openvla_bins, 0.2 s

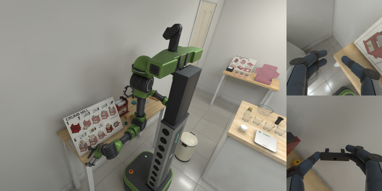R -181 -53 1560, -88 -29 36, 33 -94 5, 60, tips 0 -40 146, 12 34 146, -12 41 147. L -367 436 993, -71 65 27, -19 -55 82, 32, tips 0 25 145, 12 -24 146, -12 -24 147. Base. Camera 981, 11 -84 -53

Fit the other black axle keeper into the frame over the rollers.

123 125 117 153 119 117 91 128 128 128 128 128 128 128 128 128 128 128 128 128 128 128 65 128 128 128 128 128 128 128 128 128 128 128 128
